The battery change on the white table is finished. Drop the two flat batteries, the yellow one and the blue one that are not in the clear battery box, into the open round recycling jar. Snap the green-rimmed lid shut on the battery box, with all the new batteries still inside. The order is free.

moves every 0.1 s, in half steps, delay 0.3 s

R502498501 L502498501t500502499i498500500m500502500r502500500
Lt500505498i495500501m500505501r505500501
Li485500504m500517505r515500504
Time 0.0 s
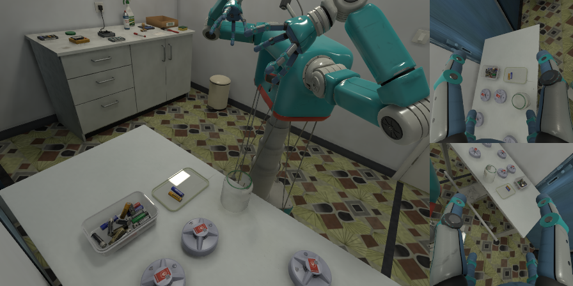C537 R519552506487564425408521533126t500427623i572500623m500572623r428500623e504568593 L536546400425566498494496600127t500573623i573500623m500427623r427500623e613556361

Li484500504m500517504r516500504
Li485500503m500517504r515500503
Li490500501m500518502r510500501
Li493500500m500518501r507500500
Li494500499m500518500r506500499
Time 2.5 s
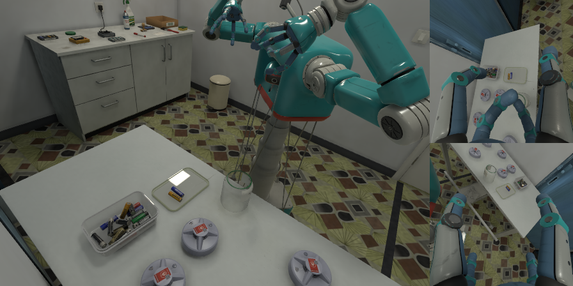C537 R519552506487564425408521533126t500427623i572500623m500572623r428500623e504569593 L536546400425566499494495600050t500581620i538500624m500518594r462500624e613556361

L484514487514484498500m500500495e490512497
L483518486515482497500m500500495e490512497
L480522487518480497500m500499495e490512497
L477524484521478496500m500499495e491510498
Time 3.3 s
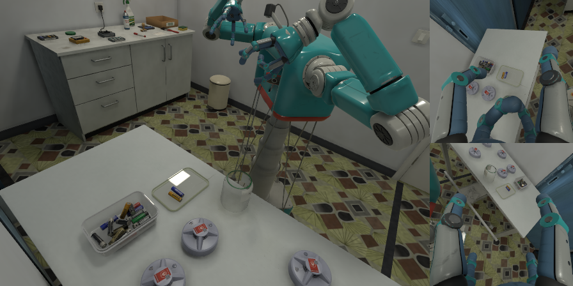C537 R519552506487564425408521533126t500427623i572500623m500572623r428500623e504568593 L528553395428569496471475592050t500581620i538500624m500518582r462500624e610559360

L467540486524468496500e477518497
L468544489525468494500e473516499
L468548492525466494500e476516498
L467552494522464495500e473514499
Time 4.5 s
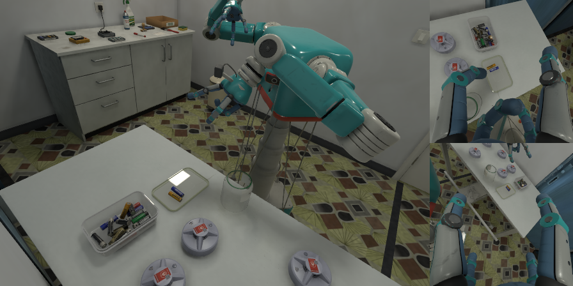C537 R519552506487565425408521533126t500427623i572500623m500572623r428500623e504569593 L507586391444582487419448527050t500581620i538500624m500517579r462500624e592569359

L478556511507464501500e464504507
L480554509506466502500e467502506
L482552509505468504500e464498510
L485548509502470504500e464494510
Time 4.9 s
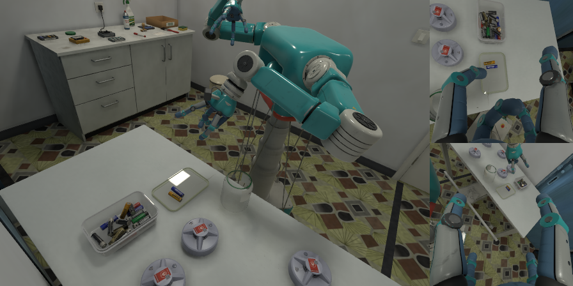C537 R519552506487564425408521533126t500427623i572500623m500572623r428500623e504569593 L501599393450584481414448499050t500581620i538500624m500517579r462500624e584570361

L488544508502470504500e463496511
L489542507501472506500e466492511
L492538504498474509500e472492509
L494534501497476510500e470490512
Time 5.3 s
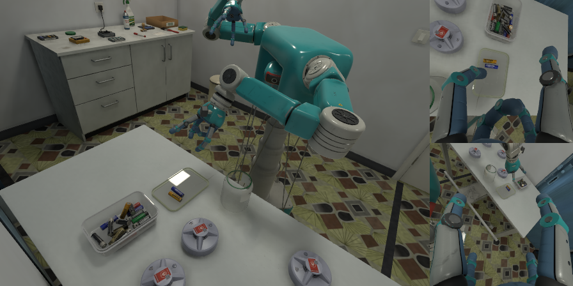C537 R519552506487565425408521533126t500427623i572500623m500572623r428500623e504569593 L497611395454584472418447476050t500581620i538500624m500517579r462500624e576570362

R503498500 L496532499497478510500e474490510
L495526496496478512500e473488511
L495522496496480512500e477490510
L498522496496484512500e476488511
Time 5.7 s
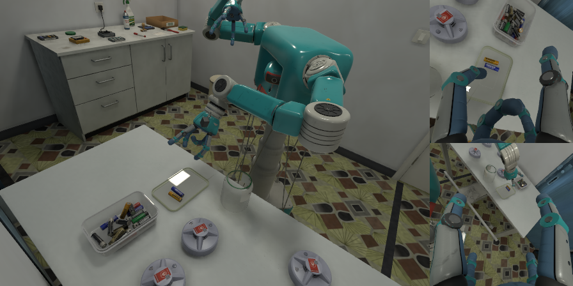C537 R519552506487564425408521533126t500427623i572500623m500572623r428500623e504569593 L494621396456582462428443461050t500581620i538500624m500517579r462500624e569568365

L499516492496486512500e478484511
L500514490494486511500e484490507
L499508489496488512500e487490507
L500508490496490512500e487490507
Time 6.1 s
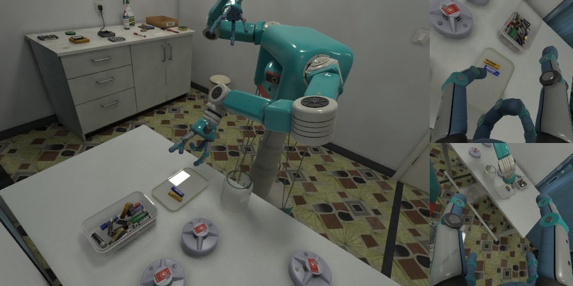C537 R519552506487564425408521533126t500427623i572500623m500572623r428500623e504568593 L493626395455576454439436453050t500581620i538500624m500517579r462500624e564565367

L500508490495490509500e488492506
L499504492497492507500e487490507
L501502493497494507500e489490504
L502500494497496507500
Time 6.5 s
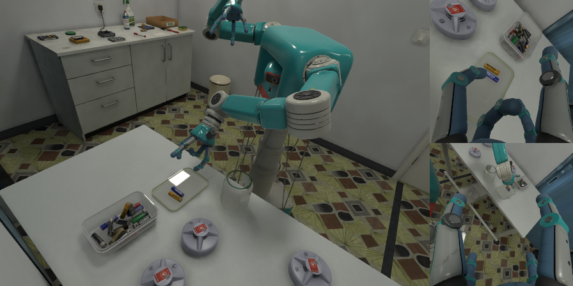C537 R519552506487564425408521533126t500427623i572500623m500572623r428500623e504568593 L493629393453571447449430450050t500581620i538500624m500517579r462500624e560563369

Re500502500 L502500494498496506500e495494503
hold
L501498498500498503500
L501498498
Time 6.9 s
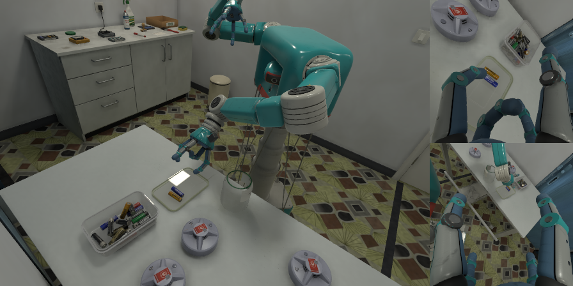C537 R519552506487564425408521533126t500427623i572500623m500572623r428500623e504568593 L492631391452567443456425450050t500581620i538500624m500517579r462500624e558561370

hold
hold
L497518495
L490540490
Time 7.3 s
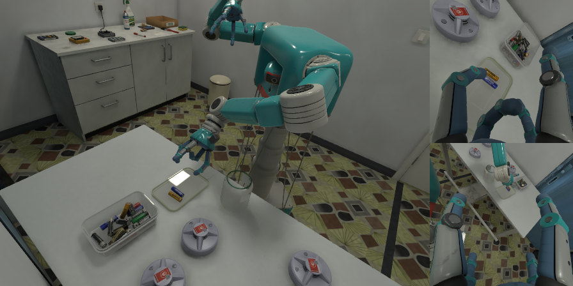C537 R519552506487564425408521533126t500427623i572500623m500572623r428500623e504569593 L493631390452566442458425449050t500581620i538500624m500517579r462500624e558561370

L485558483e485530509
L484564482501500498500e484532510
L486562486e483532512
L490554490
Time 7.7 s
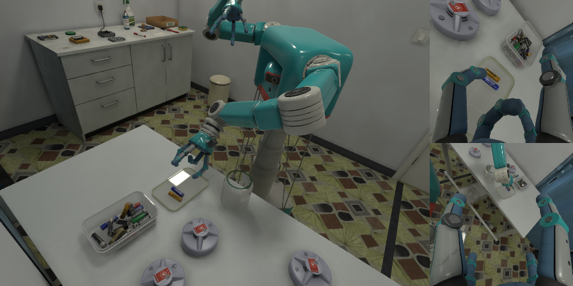C537 R519552506487564425408521533126t500427623i572500623m500572623r428500623e504569593 L491636389452566442458425449050t500581620i538500624m500517579r462500624e557563371

L493542492
L498532493
L500516497
hold
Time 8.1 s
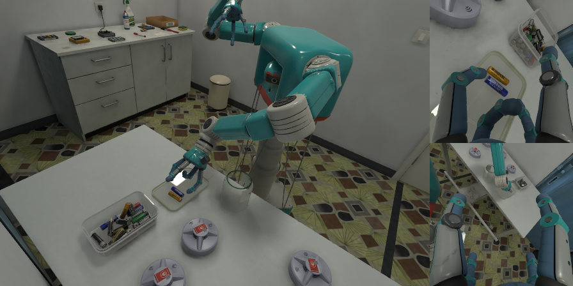C537 R519552506487564425408521533126t500427623i572500623m500572623r428500623e504569593 L488650386453567442458426448050t500581620i538500624m500517579r462500624e554570373

hold
hold
Li490500501r510500501
Li493500502r507500502
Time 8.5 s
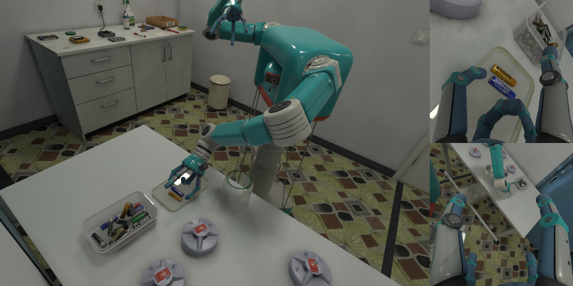C537 R519552506487564425408521533126t500427623i572500623m500572623r428500623e504568593 L488654385453567442458426448050t500581620i538500624m500517579r462500624e553573374

Li493500502r507500502
Li493500502r507500502
Li493500502r507500502
Li493500501r507500501
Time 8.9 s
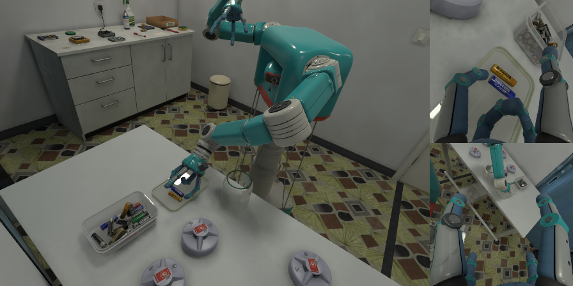C537 R519552506487564425408521533126t500427623i572500623m500572623r428500623e504569593 L488654386453567443458426448050t500581620i533500625m500517579r467500625e553573374

L501500498i493500501r507500501
Li493500501r507500501
Li492500501r508500501
Li490500500r510500500
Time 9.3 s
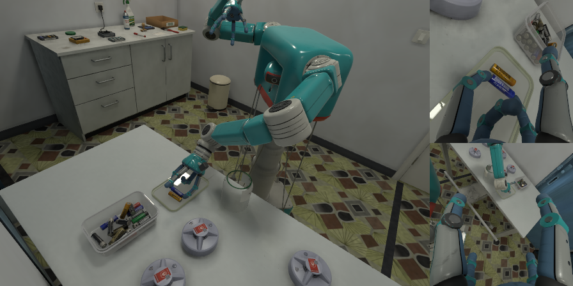C537 R519552506487564425408521533126t500427623i572500623m500572623r428500623e504569593 L488654386453567443458426448050t500581620i530500628m500517579r469500628e553573374

Li490500499r510500499
Li490500498
hold
hold
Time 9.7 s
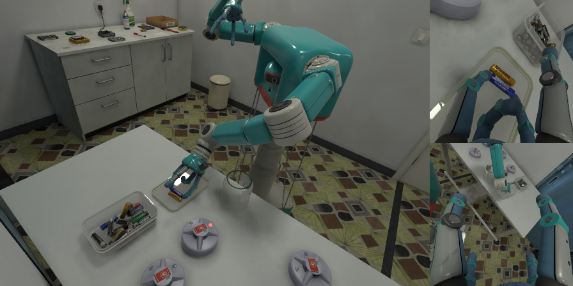C537 R520552506487564425408521533126t500427623i572500623m500572623r428500623e504569593 L487654386452566442458425448050t500581620i530500630m500517579r470500630e553573374

L503480497
L505456497501498498500
L511428499501494498500
L523412500501492498500r510500499e518444487
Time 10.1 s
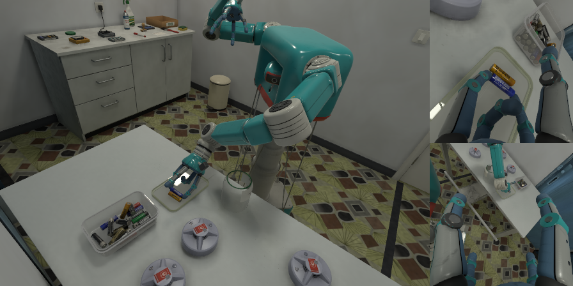C537 R520552506487564425408521533126t500427623i572500623m500572623r428500623e504569593 L487654386452566442458425448050t500581620i530500630m500517579r470500630e553573374

L533408501503488500500
L542410498504482498500
L554416497504476498500
L562424496504472498500r510500499
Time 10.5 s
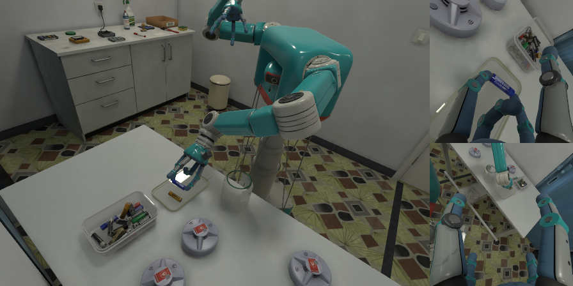C537 R519552506487564425408521533126t500427623i572500623m500572623r428500623e504569593 L490640385455567441459426447050t500580620i529500630m500517579r470500630e556564371

L572442496505464497500
L583460495507458498500
L586478495507456498500
L586492495506458499500e523488493
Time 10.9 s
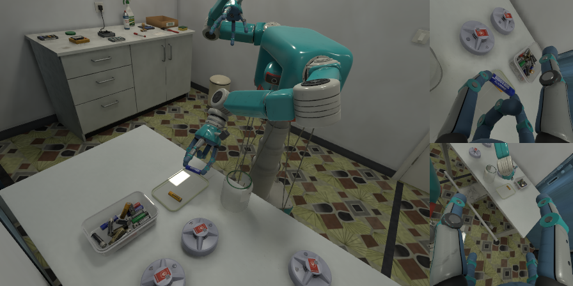C537 R519552506487564425408521533126t500427623i572500623m500572623r428500623e504569593 L501622384466570437468428438050t500580620i529500630m500517579r470500631e564555368

L582504494504464498500
L573510495504472498500
L561518498503482500500
L547518499500492500500
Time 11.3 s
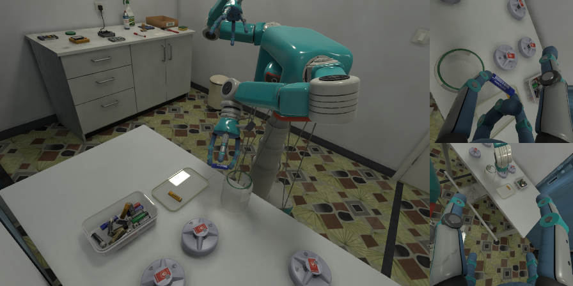C537 R519552506487564425408521533126t500427623i572500623m500572623r428500623e504569593 L520617382488573433488432428050t500580620i529500630m500517579r470500632e570551366

L526510500
L507502501
hold
hold
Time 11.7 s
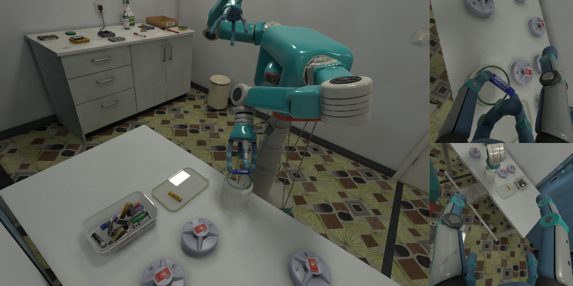C537 R519552506487564425408521533126t500427623i572500623m500572623r428500623e504569593 L533620381498574433499433426050t500580620i529500630m500517579r470500632e575551364

Li506500499r496500499
Li507500499r493500499
Li507500499r493500499
Li507500499r493500499
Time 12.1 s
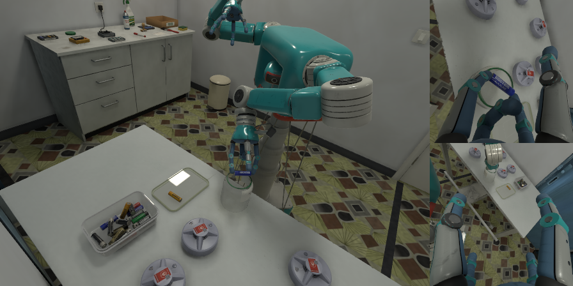C537 R519552506487564425408521533126t500427623i572500623m500572623r428500623e504569593 L534621381499574433498433426050t500580620i529500630m500517579r470500632e576552364

Li507500498r493500499
L503498500i507500498r493500498
Li507500498r493500498
Li504500498r493500498
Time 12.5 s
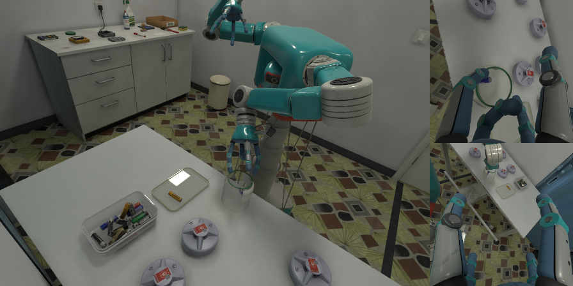C537 R519552506487564425408521533126t500427623i572500623m500572623r428500623e504568593 L534621381499574433498433426050t500580620i536500629m500517579r464500630e576552364

Li501500498r494500498
Li499500498r497500498
Li497500498r499500498
Li496500498r502500498
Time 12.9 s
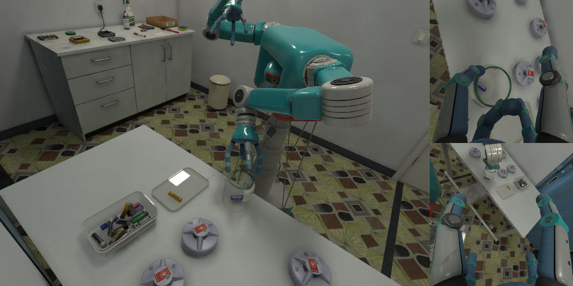C537 R519552506487564425408521533126t500427623i572500623m500572623r428500623e504568593 L534621381498574433498433426050t500580620i543500627m500517579r457500628e576552364

Lr503500498
L499496502i498500499r504500498
L484486507500502500500r505500498
L463478514500506500500r505500498
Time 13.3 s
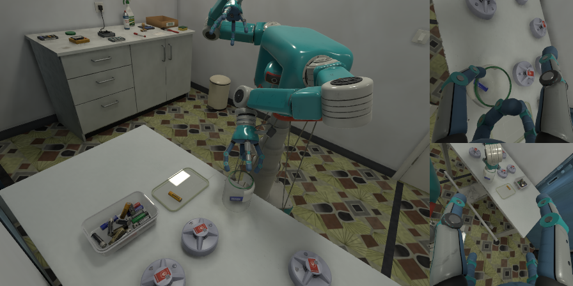C537 R519552506487564425408521533126t500427623i572500623m500572623r428500623e504569593 L534621381498574433498433426050t500580620i539500624m500517579r455500626e576552364

L441480519497518500500
L427490524494532501500
L426500522493540502500e459504516
L431508519492544504500
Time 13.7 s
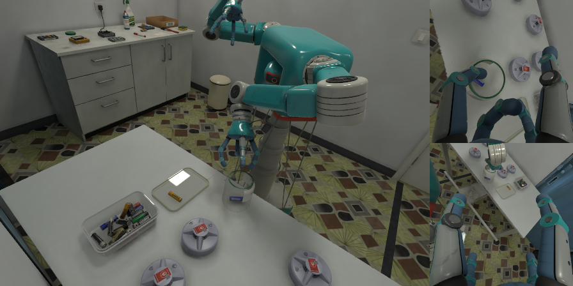C537 R519552506487564425408521533126t500427623i572500623m500572623r428500623e504568593 L528618383496574433496433426050t500580620i538500623m500517579r461500624e573551364

L432520520492544504500
L432532520493544502500
L432542520493542502500
L438548520493536502500
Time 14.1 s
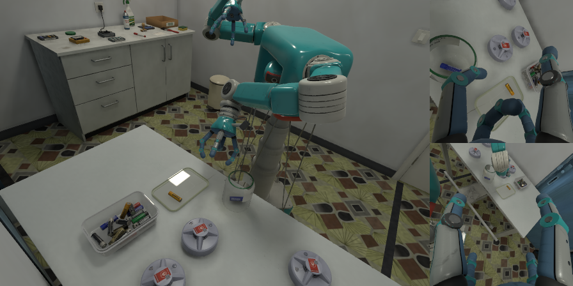C537 R519552506487564425408521533126t500427623i572500623m500572623r428500623e504568593 L512619388474570434475429434050t500580620i538500623m500517579r462500623e565553368

L451544517495528503500
L466534511497518503500
L484516507499510502500
L497504503
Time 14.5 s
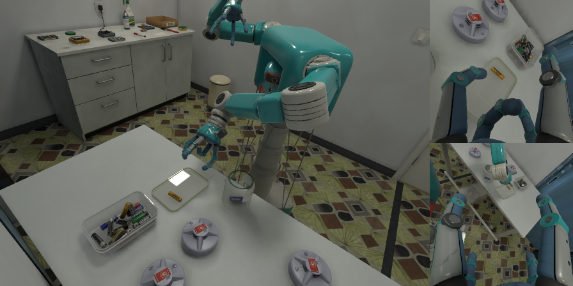C537 R519552506487564425408521533126t500427623i572500623m500572623r428500623e505568593 L497629393455567441459425448050t500580620i538500623m500517579r462500623e558559370

hold
hold
hold
hold
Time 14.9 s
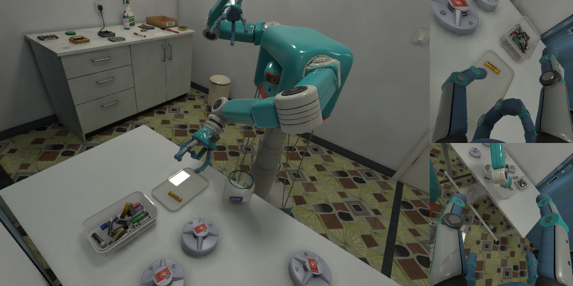C537 R519552506487564425408521533126t500427623i572500623m500572623r428500623e504568593 L494633395450566443456425451050t500580620i538500623m500517579r462500623e556562371

L493512484500496500500e496500502
L482530468503492500500
L475544457503490500500
L475554452501490498500
L477554458500492500500
L482550468502494501500
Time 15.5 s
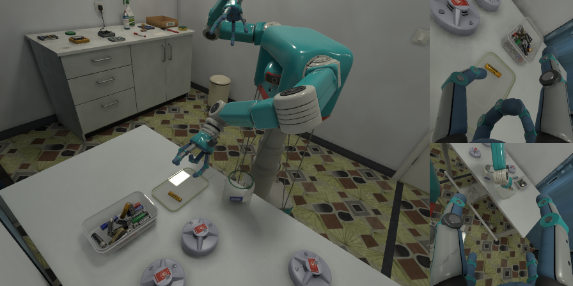C537 R519552506487564425408521533126t500427623i572500623m500572623r428500623e504569593 L492637391452566442458425449050t500580620i538500623m500517579r462500623e555563372

L489542478
L494534488
L498518496
hold
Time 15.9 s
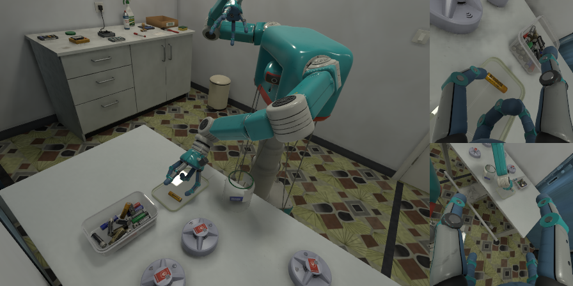C537 R519552506487564425408521533126t500427623i572500623m500572623r428500623e504568593 L486649382456567440461426446050t500580620i538500623m500517579r462500623e553570373

Li501500500
hold
Lr510500500
Lr507500503
Li491500501r507500502
Li493500503r507500502
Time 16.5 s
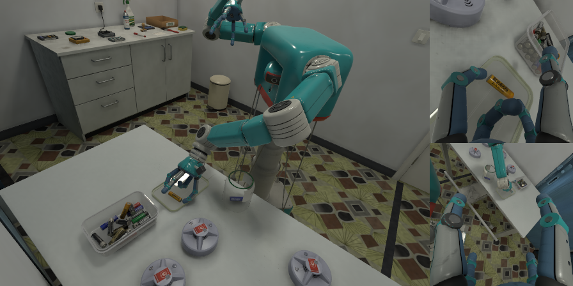C537 R519552506487564425408521533126t500427623i572500623m500572623r428500623e504568593 L486654381456567440461426445050t500580620i538500623m500517579r462500623e553573374

Li493500502r507500501
Li493500502r507500502
Li493500502r507500501
L502498501r507500501
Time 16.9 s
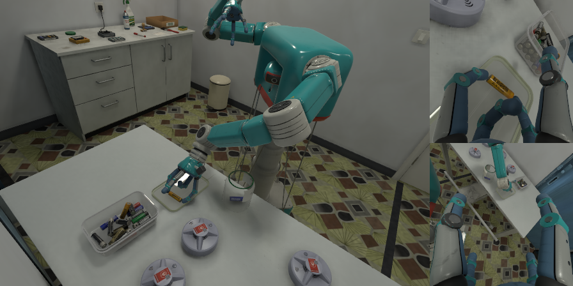C537 R519552506487564425408521533126t500427623i572500623m500572623r428500623e504569593 L486654381456567440461426445050t500580620i533500624m500517579r470500625e553573374

Lr507500501
Li492500501r509500500
Li491500500
Li490500500
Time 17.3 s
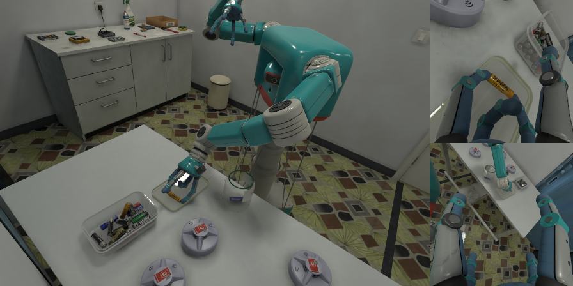C537 R519552506487564425408521533126t500427623i572500623m500572623r428500623e504569593 L486654381456567440461426445050t500581620i532500628m500517579r472500628e553573374

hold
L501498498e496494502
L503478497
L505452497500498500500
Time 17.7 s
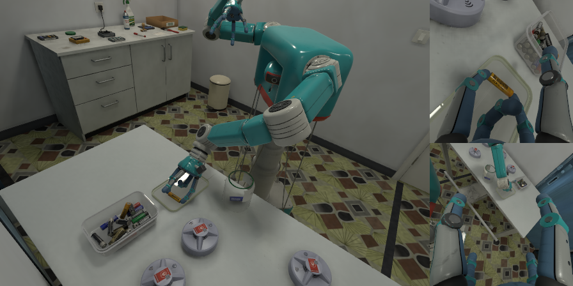C537 R519552506487564425408521533126t500427623i572500623m500572623r428500623e504569593 L486654381456567440461426445050t500581620i532500630m500517579r473500630e553573374

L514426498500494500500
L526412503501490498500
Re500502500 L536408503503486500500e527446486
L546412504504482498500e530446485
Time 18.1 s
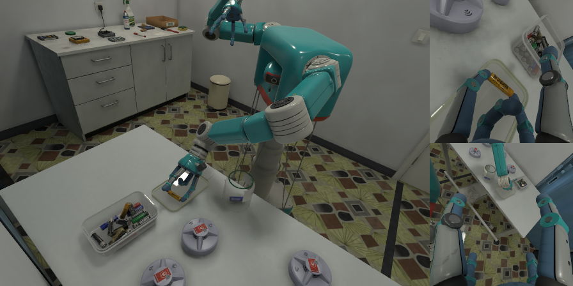C537 R519552505487565425408521533126t500427623i572500623m500572623r428500623e504569593 L486649380457567440461426445050t500581620i531500630m500517579r473500630e554570373

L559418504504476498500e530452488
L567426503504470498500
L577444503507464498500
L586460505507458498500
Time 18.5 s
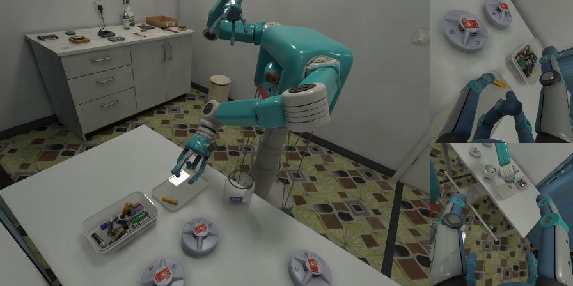C537 R519552506487564425408521533126t500427623i572500623m500572623r428500623e504569593 L493630381464568437466427441050t500581620i523500629m500517579r480500628e560558369

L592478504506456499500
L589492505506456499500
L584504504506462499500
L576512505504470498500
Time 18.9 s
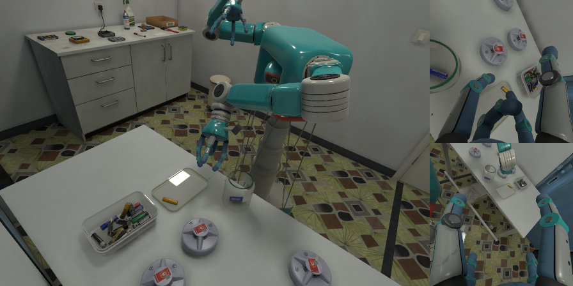C537 R519552506487564425408521533126t500427623i572500623m500572623r428500623e504569593 L510618381482571432482430431050t500581620i523500629m500517579r481500628e566552367

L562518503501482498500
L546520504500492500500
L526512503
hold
